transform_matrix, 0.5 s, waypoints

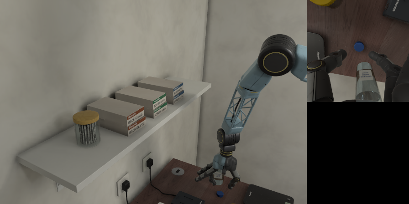R 677 139 82, 0 0 -100, 90 44 0, 55, tips 0 -40 176, 30 125 157, 0 38 178, -30 125 157. Camera 141 1137 982, 67 -64 -39, -69 -72 0
matrix: -0.439 0.899 -0.004 0.677 0.899 0.439 0.004 0.139 0.005 -0.002 -1.000 0.082; gripper: 0.055; thumb: 0.000 -0.040 0.176; index: 0.030 0.125 0.157; middle: 0.000 0.038 0.178; ring: -0.030 0.125 0.157

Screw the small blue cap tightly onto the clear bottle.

matrix: -0.438 0.899 -0.001 0.680 0.899 0.438 0.007 0.138 0.007 0.003 -1.000 0.066; gripper: 0.049; thumb: 0.000 -0.038 0.176; middle: 0.000 0.034 0.177
